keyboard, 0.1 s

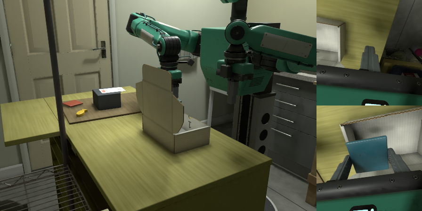R 41 324 1050, 0 100 0, 50 0 -86, 77. L 233 261 838, 0 100 0, 51 0 -86, 0. Base. Camera 463, 0 32 95, 100 0 0

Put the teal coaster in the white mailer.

R> d12 f5 s23 x6
